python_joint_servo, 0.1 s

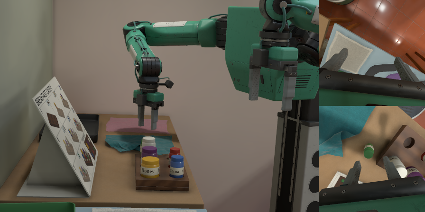R joints 84 51 -105 127 75 -77 57, 426 -199 134, -1 0 -100, -36 93 0, 53. L joints 130 87 -116 111 97 -102 25, 447 514 357, 0 0 -100, 0 100 0, 110. Torso joints 706. Base. Camera 1140 1409 547, -42 -89 -19, -91 42 4
right.servo_j([1.466, 0.887, -1.835, 2.223, 1.306, -1.340, 1.003])
right.gripper.move(0.053)
left.servo_j([2.273, 1.510, -2.029, 1.941, 1.698, -1.780, 0.435])
left.gripper.move(0.110)
torso.move(0.706)
base.move(0.000, 0.000, 0.000)

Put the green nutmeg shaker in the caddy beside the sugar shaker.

right.servo_j([1.435, 0.911, -1.853, 2.205, 1.266, -1.316, 0.973])
left.servo_j([2.272, 1.509, -2.029, 1.940, 1.697, -1.780, 0.434])
